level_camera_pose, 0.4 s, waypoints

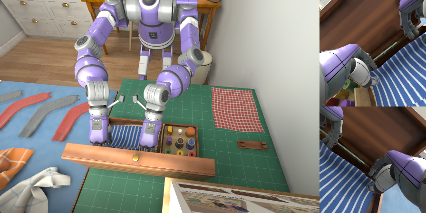R -207 569 224, 0 99 -14, 0 -14 -99, 21, tips 15 29 125, 23 65 125, 6 65 125, -10 40 66. L -51 570 214, -2 99 -10, 21 11 97, 21, tips 15 -29 124, 23 -64 125, 6 -64 125, -10 -40 66. Base. Camera 1379, 0 81 59, 100 0 0
R448642306500599486500486401021t500500500i500500500m500500500r500500500 L487642303498599490521511597021t500500500i500500500m500500500r500500500 B500500500

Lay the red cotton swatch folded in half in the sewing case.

R449628311500600491500491400021t499499499 L488629308498600493522508597020
